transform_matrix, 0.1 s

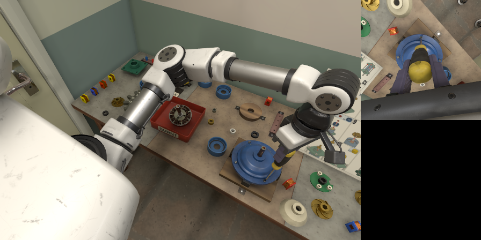R 571 -356 1024, 0 0 -100, -83 55 0, 30. Base. Camera 199 -266 1499, 54 34 -77, 53 -85 -1
matrix: -0.551 -0.835 -0.003 0.571 -0.835 0.551 0.003 -0.356 -0.001 0.004 -1.000 1.024; gripper: 0.030
base: 0.000 0.000 0.000

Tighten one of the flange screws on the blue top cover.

matrix: -0.890 -0.455 -0.012 0.572 -0.455 0.890 0.009 -0.357 0.007 0.013 -1.000 1.020; gripper: 0.020
